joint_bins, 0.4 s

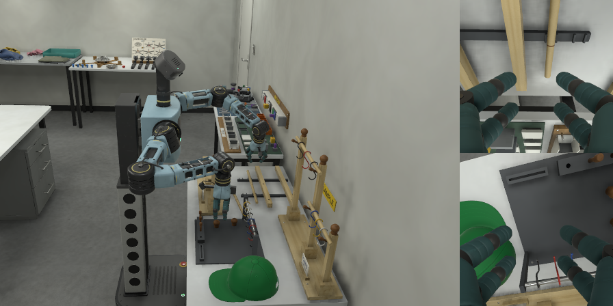R joints 106 111 -107 134 84 -93 -55, 293 -407 197, 0 0 -100, 21 98 0, 47, tips 19 -32 131, 19 31 131, -19 31 131, -19 -31 131. L joints 96 28 -116 80 86 -84 52, 534 221 135, 1 34 -94, -100 0 -1, 39, tips 19 27 131, 19 -28 131, -19 -28 131, -19 28 131. Torso joints 702. Base. Camera 158 -1715 1060, 11 90 -42, 99 -10 5

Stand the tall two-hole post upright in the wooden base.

128 128 128 128 128 128 128 107 128 128 128 128 128 128 128 128 128 128 128 128 101 86 131 64 127 136 113 89 128 128 128 128 128 128 128 128 128 128 128 128 128 128 128 128
